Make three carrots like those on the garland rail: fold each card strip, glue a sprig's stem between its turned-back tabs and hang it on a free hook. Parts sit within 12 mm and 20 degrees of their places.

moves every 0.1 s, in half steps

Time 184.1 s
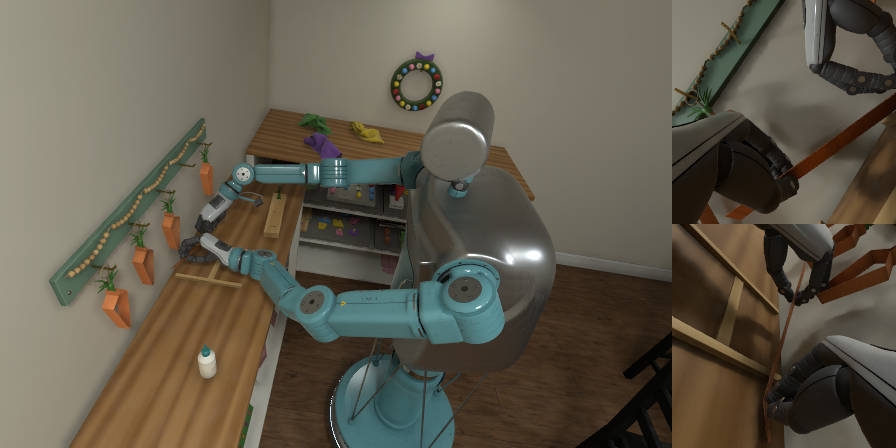C538 R425699469472596506445489417000t515540624i521550625m504549625e520646494 L422690431419558497556577470000t515456621i519447624m504445623e515658368

R506464499t501507498i499495498m500498499 L500496500i500523488
R506464499 L500494500m500510496
R503474500t501508498i499494498 L500490500t504475486
R503488500 L500486500m499510495
R508484506494500498500 L509474497502500501500
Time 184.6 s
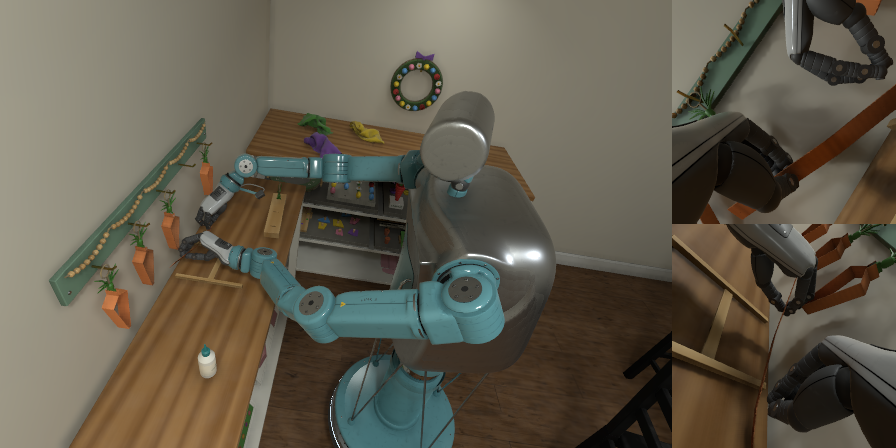C538 R426691469472596507445489417000t514542624i521550625m504549624e521645498 L423688431419558497556577470000t516456621i521447624m505445624e514657367

R519464515484496499500e513492534 L525456493503500502500e487496456
R531444522474492499500t502506498i499495498 L541450483511500505500e489502436
R540432523466490496500t501502499i500497499m501500500 L556458468521502508500
R547430516462488495500t501501499i500498499m500501500 L561478457531504512500
R553428508462488495500t501499500i500502500m500503501 L560494452534504514500
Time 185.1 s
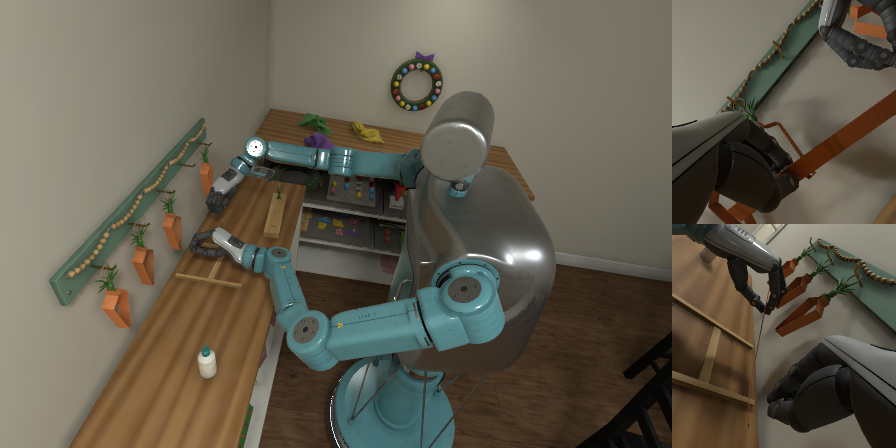C538 R435677473474595482450471418000t514541624i521551625m504550625e527644509 L434678426416554506552583480000t516456621i521447624m503446624e513660350

R556436500462488495500t500495500i500506500m500507500 L556504451534504514500
R557440491462488495500t500494501i500507501m500508501 L555506453534502514500e529530445
R561448479462488495500t501495501i500506500m500507501 L554508455536502515500e529528452
R565452470462488495500t501496501i500505500m500505501 L554508455535504517500e531528456
R567458464463488494500t501496500i500505500m500505500 L552510453535504517500e534526458
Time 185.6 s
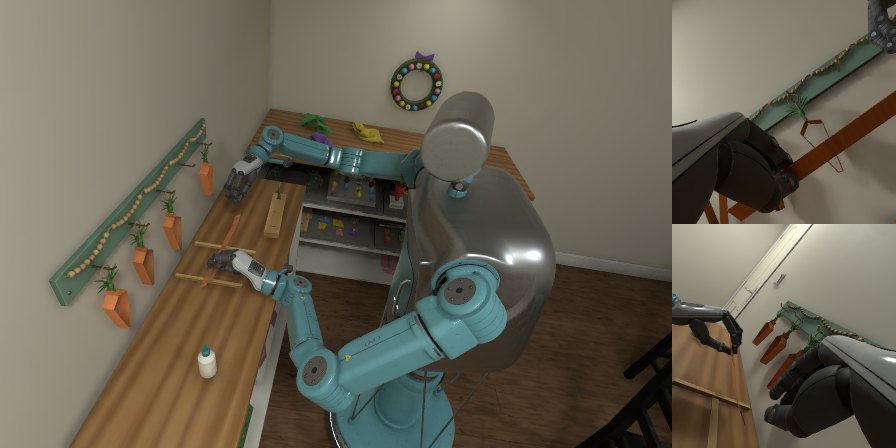C538 R449663469480586453456449426007t515535624i521558626m504558626e536649517 L446678415411540521542591503000t516456621i521447624m503446624e521668335

R569460458462488495500t500496500i500504500 L552508453534504514500t503476487i498523487
R570464452462488495500t500496500i500503500m500503500 L554508455534504514500
R573466448462488495500t500496500i500503500m500503500e542534510 L554508455534504514500
R561478445468490497500t500496500i500504500m500503500 L549508458531502515500
R540500443478492497500i500503500 L541506465528502512500
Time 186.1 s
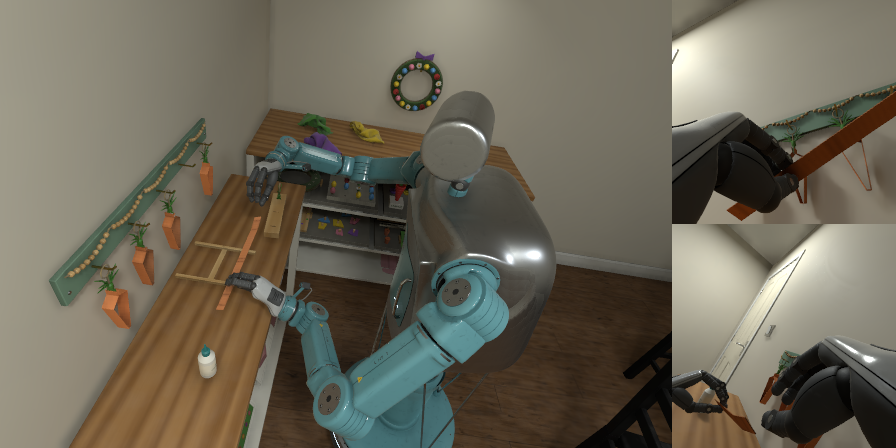C538 R469652454489564424461427444020t515529624i521564626m504564625e547657520 L461679403408518535530590533000t516456621i521447624m503446624e530674327

R519512452487496498500 L529506476519502508500
R506510475494498498500m500501500
L502500497502500501500
R500500500 L499500502
hold
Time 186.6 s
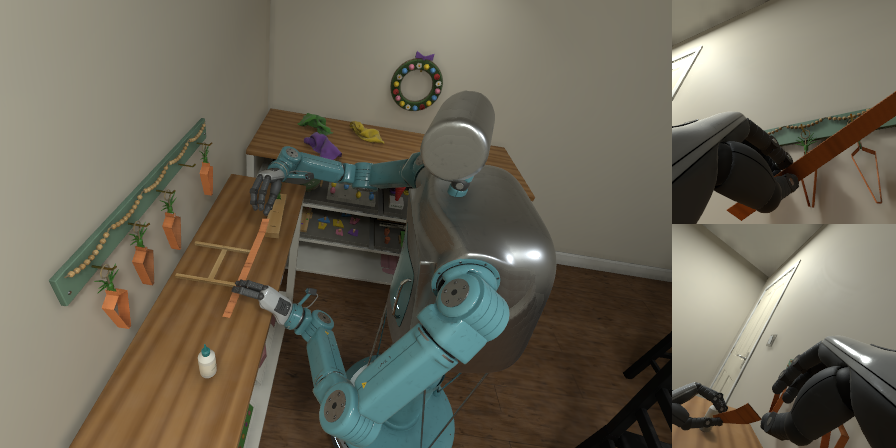C538 R471653448492560420461424448023t515528624i521566626m504566625e548661518 L465680399408511537527588540000t516456621i521447624m503446624e532675325

R500500500 Lm502510494
R506504502495506497500
R513508502489512492500
R518508503486516488500
R517508500486516488500t500503500i500497500m500497500
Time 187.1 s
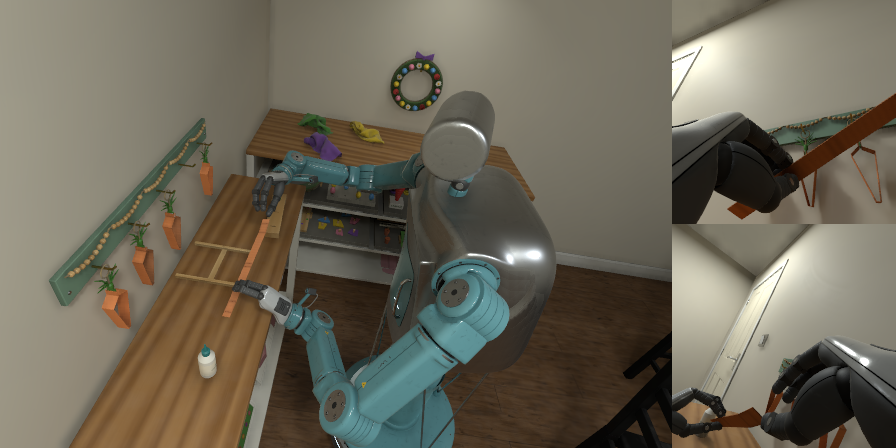C538 R473654448489555417454424455023t515528624i521566626m504566625e553663519 L465680400408511537527588540000t516456621i521447624m505445624e532675325

R511512491490510490500t500504499i500497499m500498499
R504514481495504497500t500502500i500498500m500498500
R499516477498502499500t500501500i500499500
R498514479t500504499i500497499m500498499
R498508486t500503500i500497500m500497500
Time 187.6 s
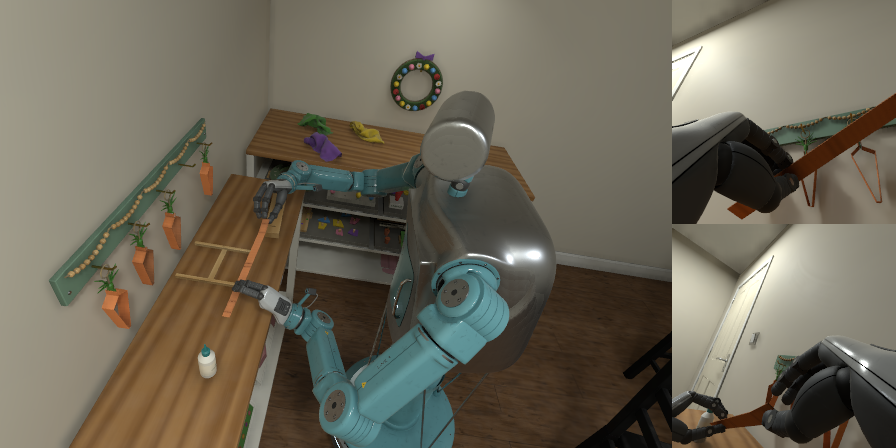C538 R474657444487552415448424461018t515531624i521563625m504564625e556666518 L465680400408511537527588540000t516456621i521447624m505445624e532675325

Rt500502500i500498500m500499500 Lt503477488i498524486
R500500500t500499501i500500501m500499501
Rt500501500i500499500m500499500
Rt500506498i500496499m500498499
Rt500504500i500495500m500495500
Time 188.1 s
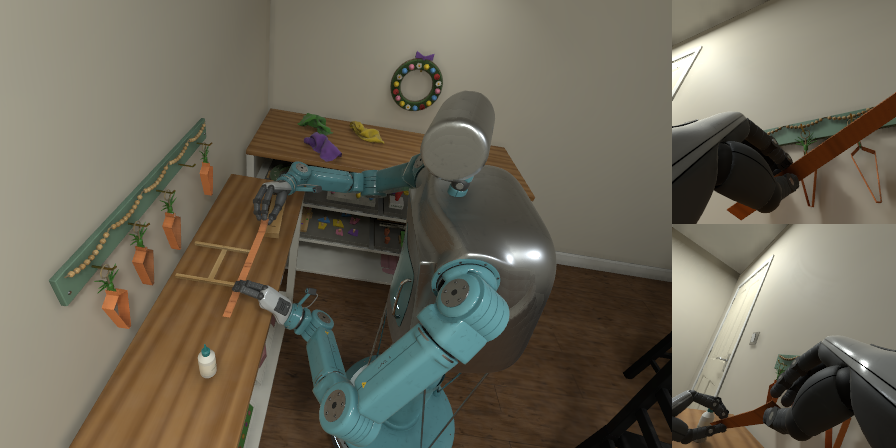C538 R474658443487552415448424461011t515534624i521559625m504561625e556667518 L465680400408511537527588540000t516456621i521447624m505446624e532675325

hold
Rt500501501i500496500m500496500
Rt500503500i500495500m500495500
Rt500504500i500495500m500495500
Rt500504500i500496500m500495500
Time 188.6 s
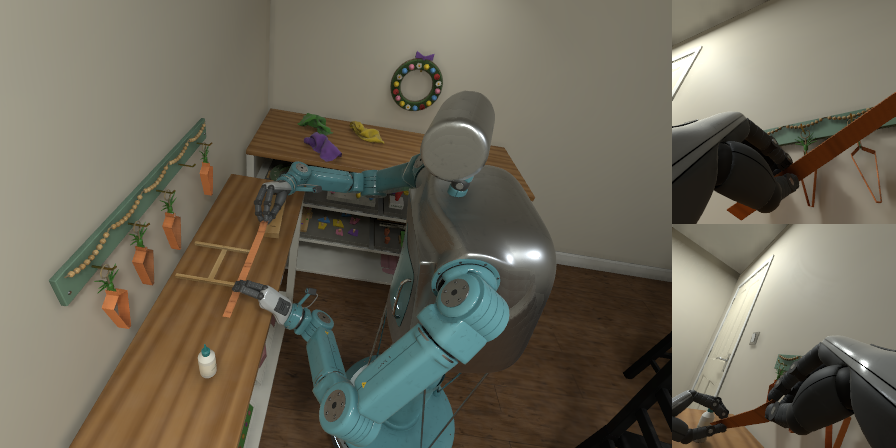C538 R474658443487552415448424461001t515538624i521554626m504554625e556667518 L465680400408511537527588540000t516456621i521447624m505446624e532675325

Rt500501500i500498500m500499500
Rt500504498i499497498m500499499
Rt501509496i499494497m500498498
Rt501511496i499494497
Rt501509497
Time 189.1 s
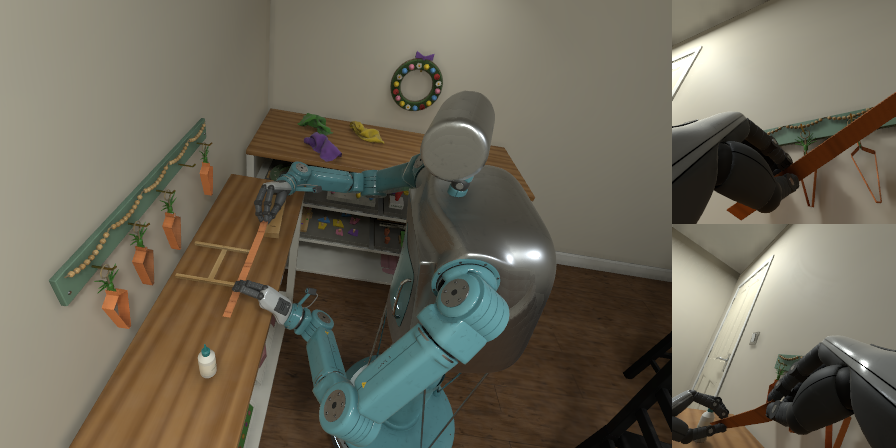C538 R474658443487552415448424461000t515540624i521552625m504552625e556667518 L465680400408511537527588540000t516456621i521447624m505446624e532675325

Rt501509497i500493498m501497499
hold
hold
hold
R504510505500496500500 L500498500489502505500
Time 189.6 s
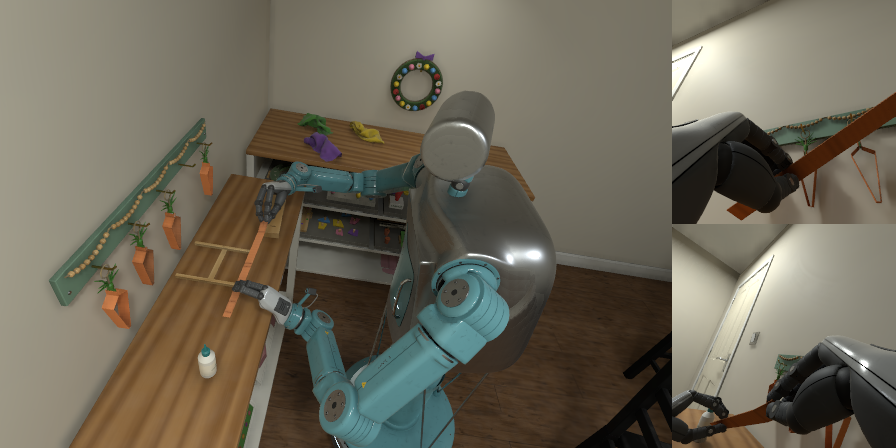C538 R474658443487552415448424461000t515540624i522551626m505552625e556667518 L465680400408511537527588540000t516456621i521447624m505446624e532675325

R508522510502494501500 L501494498479504510500
R509532511500492503500 L501492498471506514500t503478489m499511494e484480477
R512538511499492504500 L503492500467506516500e483476476
R511542508498492503500 L500492500464506516500
R511540505499492504500e505512489 L500492500463508518500
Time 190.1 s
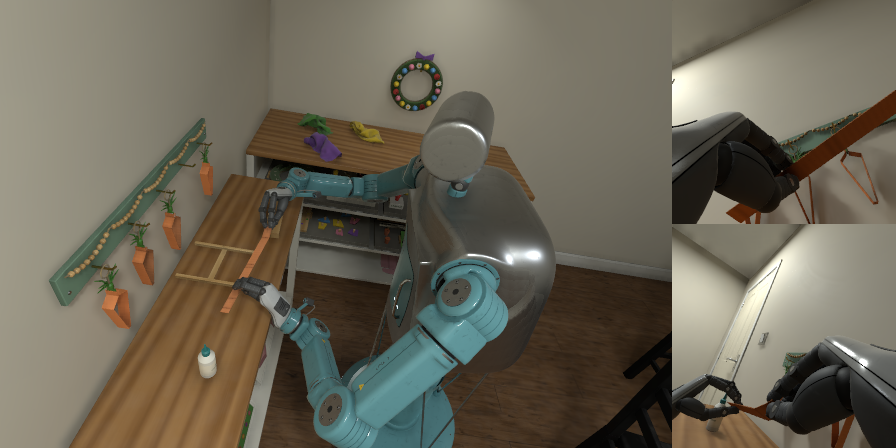C538 R477666446491551415453422459000t515540624i522551626m505552625e558670515 L465678400408510538517597515000t516457621i521447624m503446623e529671320

R504528498498494506500e496510488 L500492500463508518500
R496516492495494507500 L502492501464508516500
R490504483498492506500 L503490500464508516500
R486496478505492506500 L503490500464508516500
R487496476514490505500 L500492500464506516500
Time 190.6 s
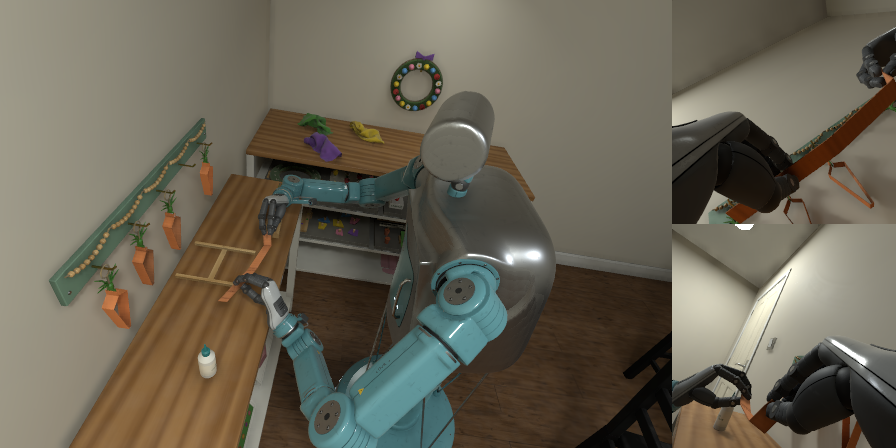C538 R476670443494550414460420456000t515540624i522551626m505552625e554672511 L466676400409509542501598482000t516457621i520447624m503447623e526663312

R490498476520488502500 L500492500464506516500
R491500474523488502500 L500492500463508518500
R492500473525490503500 L501492498464508516500
R495502472525490503500 L501490498464508516500e490460476
R496502471527492504500 L500490500464508516500
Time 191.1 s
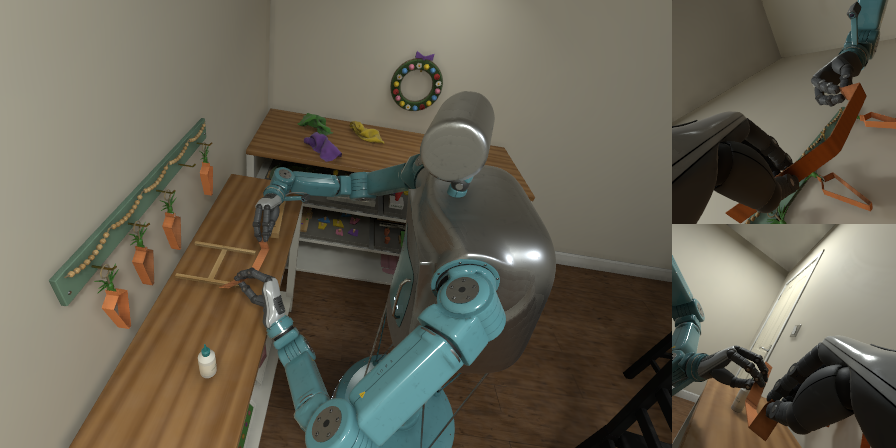C538 R474670437501567425467430437000t515540624i522551626m505552625e545666511 L466674400411509544485586452000t516457621i520447624m503447623e525655306

R496502471527492504500 L502490501464508516500
R496502471527494504500 L502492501464508516500
R498504472525494503500 L500490500463508518500t502477489i498524486m502509494
R497504469527496504500 L500490500464506516500
R497502469527496504500 L501490498464506516500
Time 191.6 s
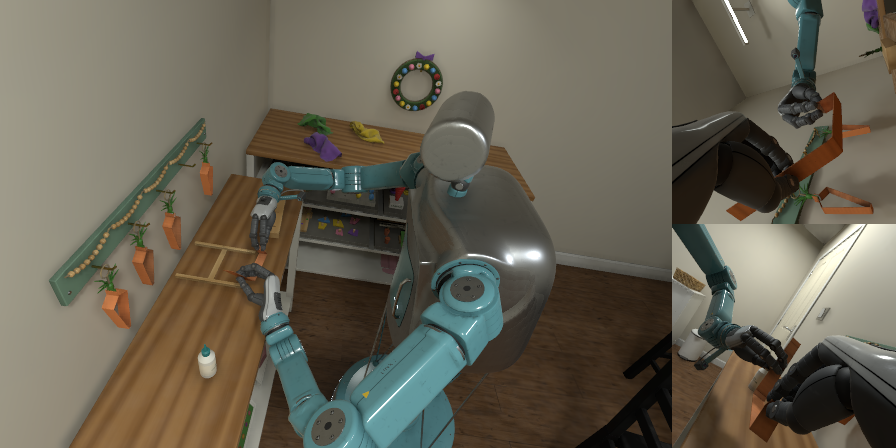C538 R473672430503581441472444422000t515540624i522551626m505552625e537659509 L466671400412510547470565430000t515457621i521448624m504446623e524645300

R497500469525496503500e469468493 L503490500464508516500
R499500473522498503500 L502492501468508514500
R499500477518500503500 L500494500475506512500
R500500486510500502500 L500496500485502507500
hold
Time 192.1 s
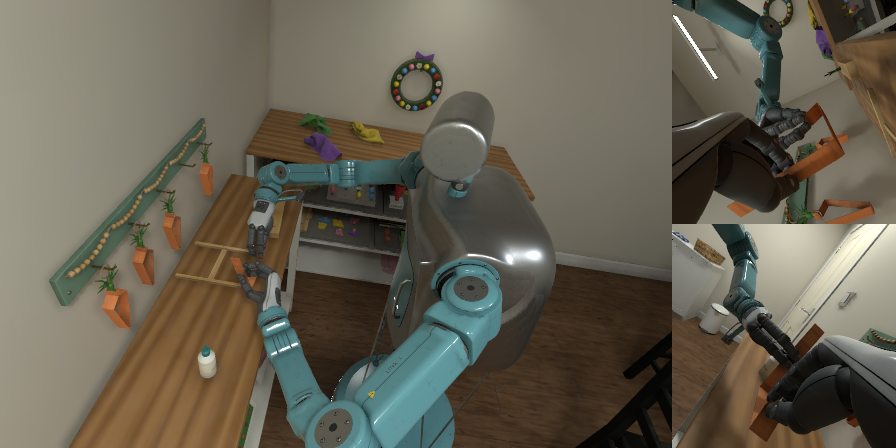C538 R473672424501591459475460412000t515540624i522551626m505552625e531653507 L467670400413511548459539417000t515457622i522448624m504446623e524639297

hold
hold
R494478501 L499496502500500500500
R489454502500498500500 L498492503499500502500
R486438500 L497490505498500503500
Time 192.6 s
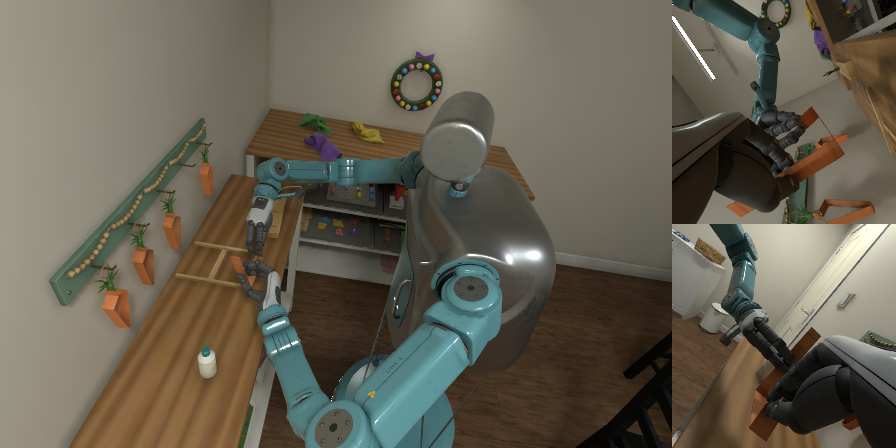C538 R472668424501591459476460411000t515540624i522551626m505552625e529651507 L466669400413511548459538417000t515457622i522448624m504446623e523639297

R488440499499498502500 L494492505496500502500
R491454509488500506500 L494490505496500502500
R496472524475502507500 L494488505495500504500e492488504
R496484534467502509500 L494488508495500504500
R496486534467502509500 L493486510494500505500
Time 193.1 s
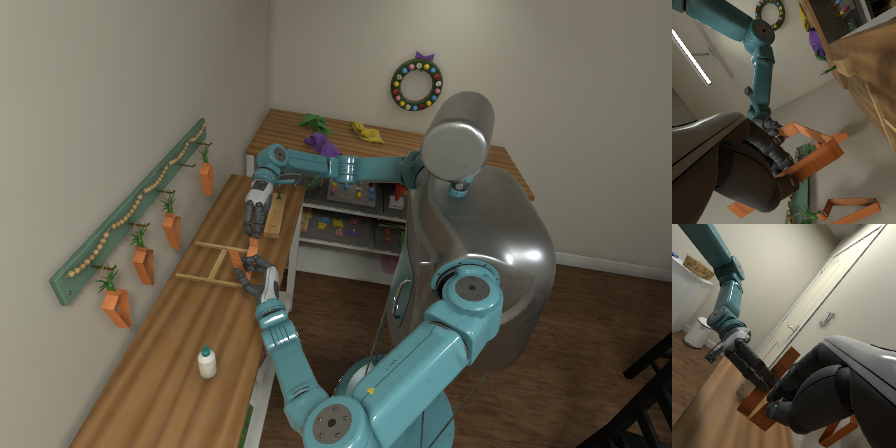C538 R470657427497584446478447418000t515540624i522551626m505552625e531652509 L465666402413511548458534416000t515457622i522448624m504446623e522637298

R493484527477500508500 L491484509494498505500
R490476518488500506500 L490484508494498505500
R488464504502498504500 L490486508494500505500
R487456491516498501500 L490484508495500504500
R487454481523498499500 L493486507495498504500
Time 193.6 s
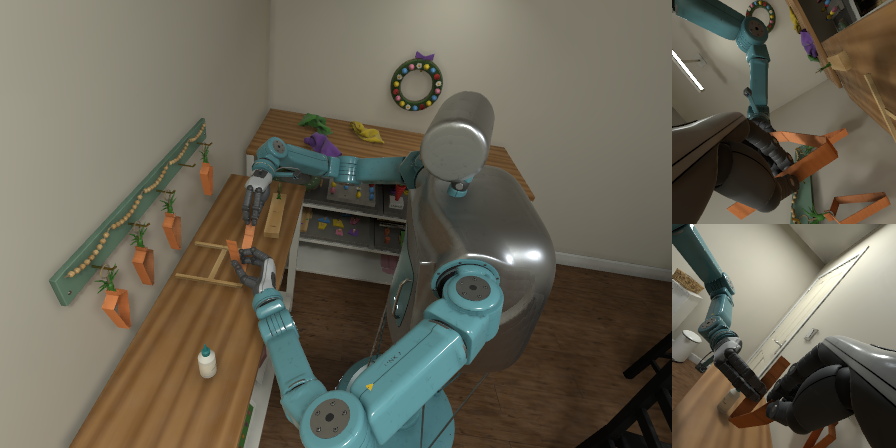C538 R467650430493581441481441421000t515540624i522551626m505552625e530651509 L462662404412509546458527414000t515457622i522448624m504446623e521635299

R487458476526498498500 L494488505495498504500
R488464472527498497500e459438479 L497492505495500504500
R487468469527498497500 L495492504
R488470468524498497500 L495494504496500502500
R491476472521500498500t502509497i499493497 L496494502
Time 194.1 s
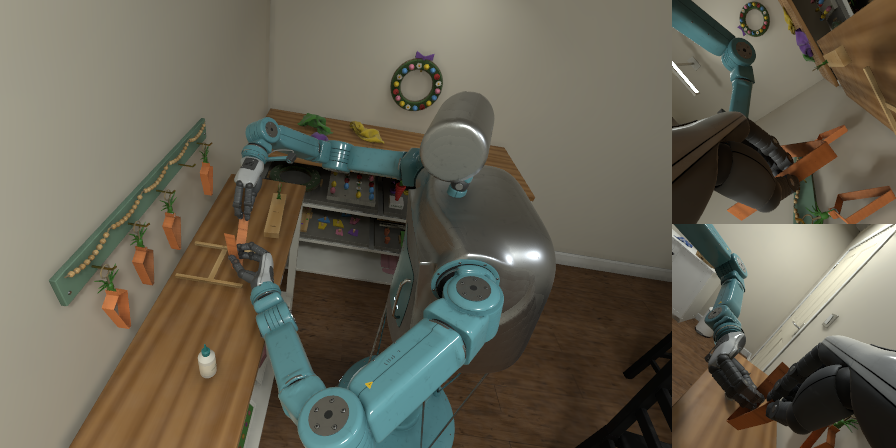C538 R464641423496592461482461410000t516540624i522551626m505552625e520636502 L461659405411508545458523412000t515457622i522448624m504446623e520635300

R495494479520500499500 L499496502
R496512488518500498500t501507498i499495498m500498499
R499514494t500502500i500498500m500499500
Rt500499500i500501500m500501500
R502500501500500500500t500499500i500501500m500502500 L502498501
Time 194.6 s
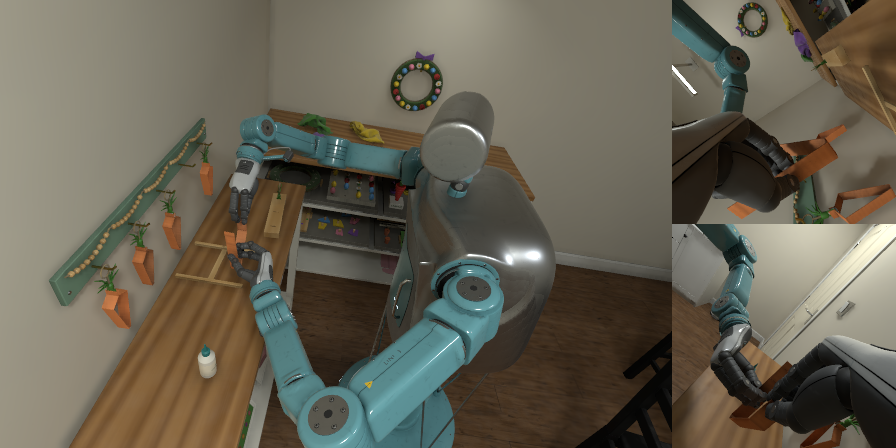C538 R463642421498596472481472406000t516539624i522552626m505553626e517631498 L460659405411509545458522412000t515457622i522448624m504446623e520634300

R500500500t500498499i500504500
Rt500499499i500505500m500503500 Lt503478489i497524485m500511494
Rt500495500i501511500m500507500
Rt500493500i500515500m500507500
Rt500495500i500513500
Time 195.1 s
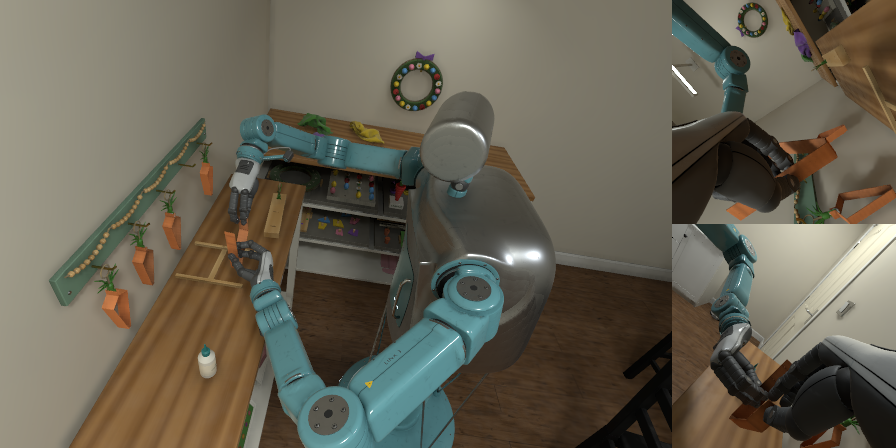C538 R463642421498596472481472406008t516534624i521556626m505558625e517631498 L461659405411509545458522412000t515457622i521448624m503446623e520634300

Rt500499500i500504499
R500496500t500499500i500500499m500503500
R501480506
R501460508503500500500t500497500i500502500m500504500
R497450498515498496500
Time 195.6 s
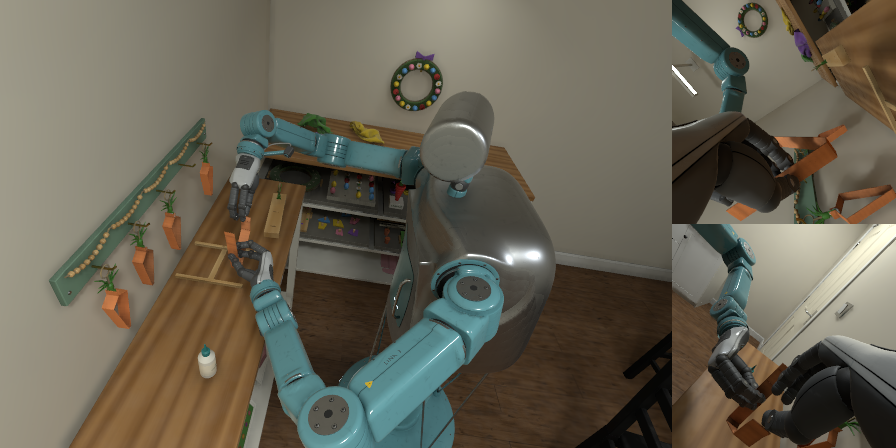C538 R463638422498596473481473406019t516530624i521564625m505564625e516629498 L461659405411508545458522412000t515457622i521448624m503446623e520634300

R493452478528498495500
R492462463539498493500i500501500
R490476452545500492500
R489490436543500494500
R487504425535500495500
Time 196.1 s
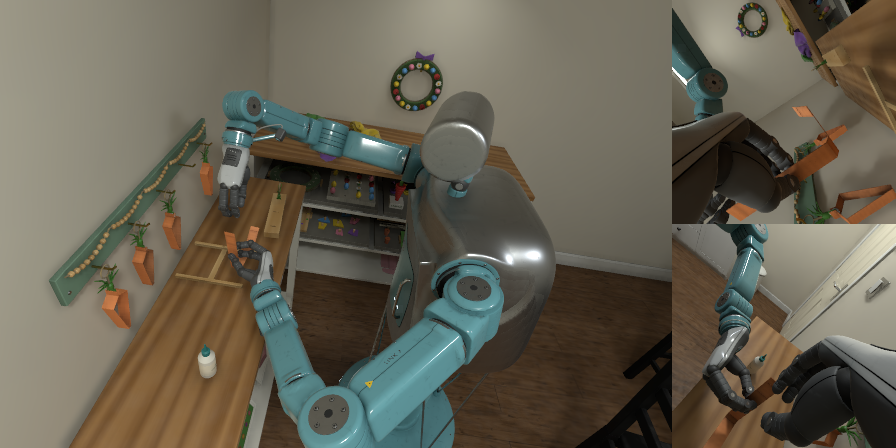C538 R461630413505600505482506402022t515528624i521566625m505566625e510609476 L461659405411508545458522412000t515457622i521448624m503446623e520634300

R489516429521500498500e505454399
R491520443510500500500e509470428
R493514471e504486463
R496506488
R498500499
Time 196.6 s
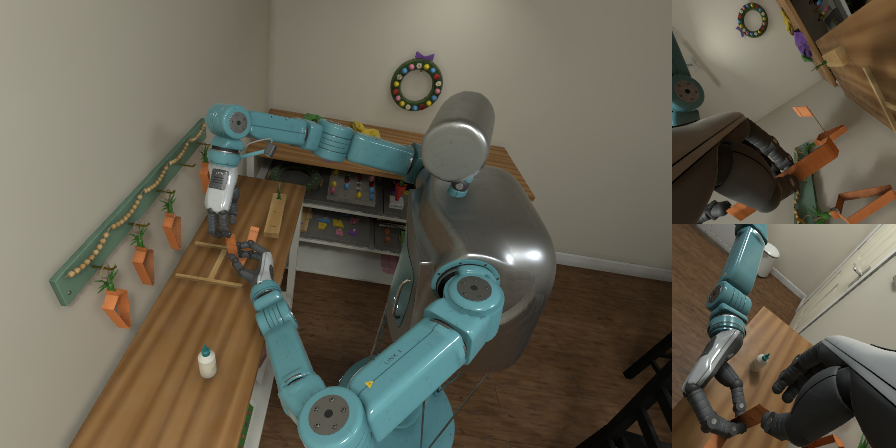C538 R459633402506599515482516403022t515528624i521566625m505566625e511603459 L461659405411509545458522412000t515457622i521448624m503446623e520634300

hold
hold
R500504500499502502500t500501500i500499500m500499500
R500510500498504503500t500505499i500497499m500498499
R500518503t500501500i500499500m499500500e496508524
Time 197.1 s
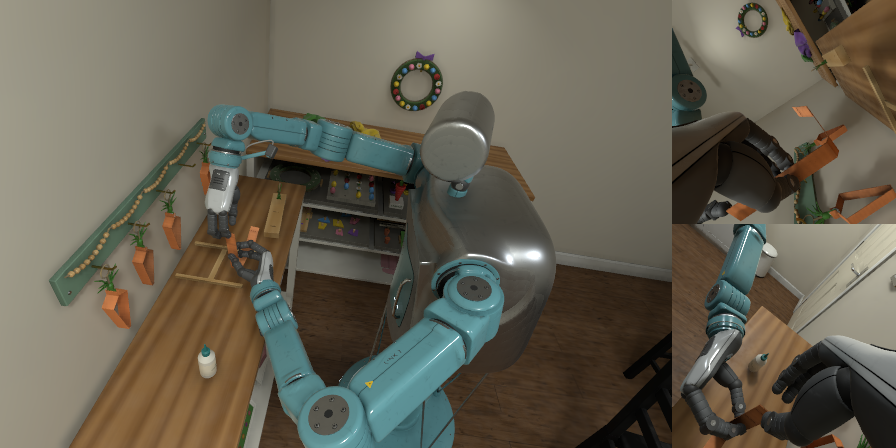C538 R459634401505599514481515403020t516529624i521565625m505565625e511604461 L461659405411508545458522412000t515457622i521448624m503446623e520634300

R500522503t500502500i500499500m500499500
R500522503t500499501m500499501
R500522503t500502500i500496500m500496500 Lt502478489i498525484
R500514503t500501500i500499500m500499500
Rt500506499i499496499m500498499
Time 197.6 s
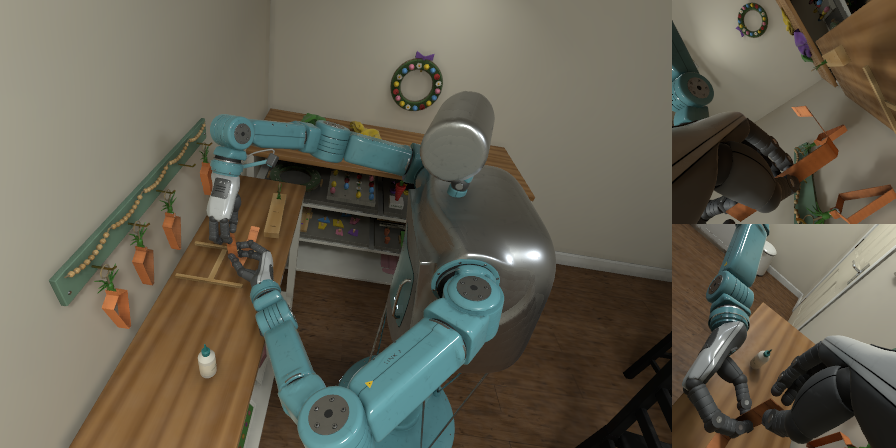C538 R459639402505599514480515403016t516531624i521562625m504562625e510606465 L461659405411508545458522412000t515457622i520448624m503447623e520634300

Rt499500500i500501500
Rt500502500i500499500m500498500
Rt500499501i500500501
Rt500503501i500497501m500496501
Rt500504500i500496500m500495500
Rt500505500i500494500m500495500
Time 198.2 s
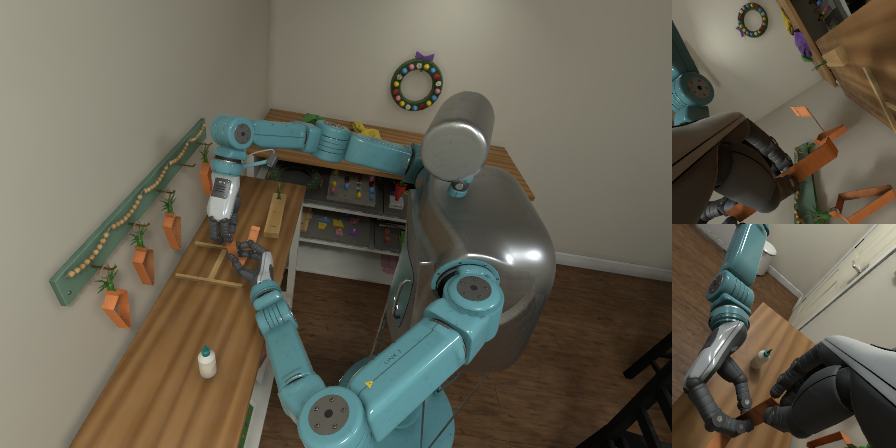C538 R459639402505599514480515403008t515535625i521559626m504558626e510606465 L461659405411508545458522412000t515457622i520448624m503447623e520634300

Rt500505500i500494500m500494500
Rt500504500i500495500m500495500
Rt500505500i500495500m500495500
Rt500502499i500498499m500499499
Rt500506498i500496498m500499499
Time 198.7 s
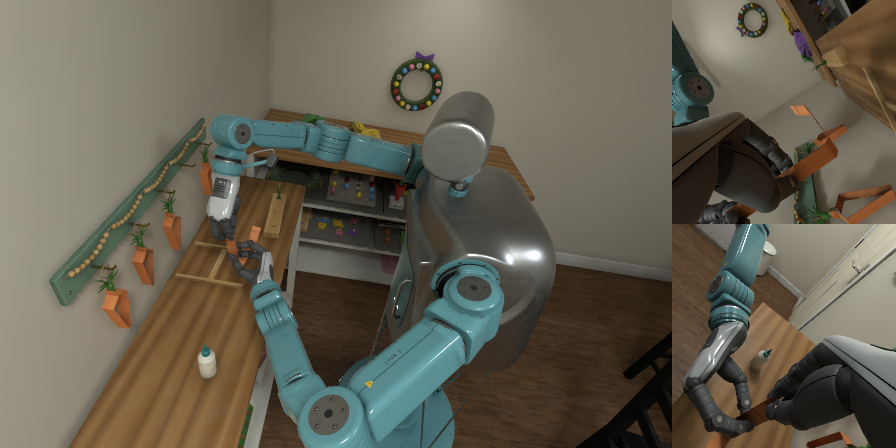C538 R459639402505599514480515403000t515539625i521553627m504552626e510606465 L461659405411509545458522412000t515457622i520448624m503447623e520634300

Rt501508497i499494497m500498498
Rt501509497i500497498
Rt501511497i500496498m500497499
Rt501510497
R502500504494500501500
R502500511488502504500
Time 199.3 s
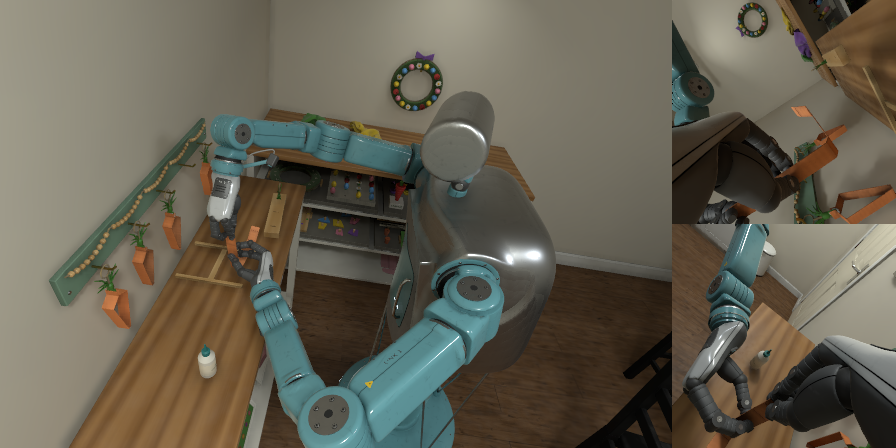C538 R460639402504599513480513403000t515539625i521550625m504551625e510607466 L461659405411508545458522412000t515457622i520448624m503447623e520634300

R503500519482502505500
R505502521481500503500
R506508523478500504500 Lt501478489
R507518532475500504500
R508526535472500505500
